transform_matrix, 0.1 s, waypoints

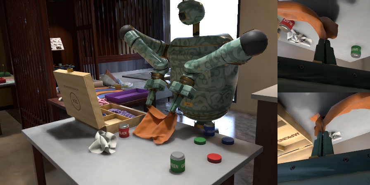R 429 -26 141, 56 11 -82, 2 99 14, 2. L 432 140 141, 57 -12 -82, 1 99 -13, 2. Base. Camera 1170 835 437, -61 -77 -21, -78 63 -5
right matrix: -0.830 0.018 0.558 0.429 0.093 0.990 0.108 -0.026 -0.550 0.141 -0.823 0.141; gripper: 0.002
left matrix: -0.825 0.008 0.565 0.432 -0.070 0.991 -0.115 0.140 -0.561 -0.134 -0.817 0.141; gripper: 0.002
base: 0.000 0.000 0.000

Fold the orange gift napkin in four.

right matrix: -0.877 0.013 0.480 0.404 0.078 0.990 0.117 -0.026 -0.473 0.140 -0.870 0.119; gripper: 0.004
left matrix: -0.853 0.001 0.523 0.407 -0.067 0.992 -0.111 0.140 -0.518 -0.129 -0.845 0.118; gripper: 0.004
